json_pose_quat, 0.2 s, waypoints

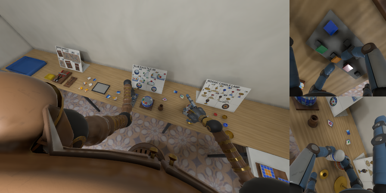R 570 -228 255, 65 37 -67, 50 -87 0, 26, tips 0 -22 178, 127 0 173, -1 23 179, -116 0 177. L 651 384 11, 0 1 -100, -5 -100 -1, 30, tips 0 25 163, 146 0 158, 0 -25 163, -143 0 160. Base. Head 18 57. Camera 102 20 1040, 51 17 -84, 31 -95 0
{"right": {"position": [0.570, -0.228, 0.255], "rotation": [0.103, -0.883, -0.235, -0.394], "gripper": 0.026, "thumb": [0.000, -0.022, 0.178], "index": [0.127, 0.000, 0.173], "middle": [-0.001, 0.023, 0.179], "ring": [-0.116, 0.000, 0.177]}, "left": {"position": [0.651, 0.384, 0.011], "rotation": [0.006, -1.000, 0.023, -0.001], "gripper": 0.030, "thumb": [0.000, 0.025, 0.163], "index": [0.146, 0.000, 0.158], "middle": [0.000, -0.025, 0.163], "ring": [-0.143, 0.000, 0.160]}, "base": [0.000, 0.000, 0.000], "head": [0.313, 0.999]}

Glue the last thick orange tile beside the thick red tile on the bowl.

{"right": {"position": [0.570, -0.228, 0.256], "gripper": 0.011, "thumb": [0.000, -0.012, 0.173], "index": [0.130, 0.000, 0.170], "middle": [-0.001, 0.009, 0.172], "ring": [-0.115, 0.000, 0.177]}, "left": {"position": [0.652, 0.384, 0.011], "rotation": [0.006, -1.000, 0.023, -0.002], "gripper": 0.029, "thumb": [0.000, 0.023, 0.163], "middle": [0.000, -0.023, 0.163], "ring": [-0.147, 0.000, 0.157]}, "head": [0.311, 1.000]}
